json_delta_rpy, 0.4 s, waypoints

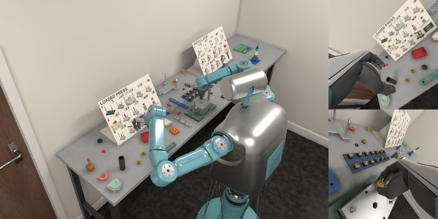R 524 -309 89, 1 1 -100, 33 -94 0, 14, tips 10 34 122, 24 63 125, 6 62 124. L 430 351 297, 0 0 -100, -100 -1 0, 63, tips 15 -7 125, 21 -85 125, 4 -86 125. Base. Camera -389 1125 1388, 50 -57 -64, -75 -66 0

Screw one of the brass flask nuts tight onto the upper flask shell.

{"right": {"position": {"x": 0.6, "y": -0.2, "z": 0.9}, "rotation": {"roll": -0.4, "pitch": 0.3, "yaw": -18.8}, "grip": 0.18, "thumb": {"thumb_x": 0.7, "thumb_y": -1.2, "thumb_z": 0.3}, "index": {"index_x": 0.0, "index_y": 1.2, "index_z": 0.4}, "middle": {"middle_x": 0.0, "middle_y": 1.7, "middle_z": 0.3}}, "left": {"position": {"x": 0.6, "y": -0.8, "z": -0.4}, "rotation": {"roll": 0.1, "pitch": 0.0, "yaw": -0.5}, "thumb": {"thumb_x": 0.1, "thumb_y": -0.5, "thumb_z": 0.0}, "index": {"index_x": 0.0, "index_y": -0.2, "index_z": 0.0}, "middle": {"middle_x": 0.0, "middle_y": -0.1, "middle_z": -0.1}}, "base": {"forward": 0.0, "left": -0.4, "turn_left": 0.0}}
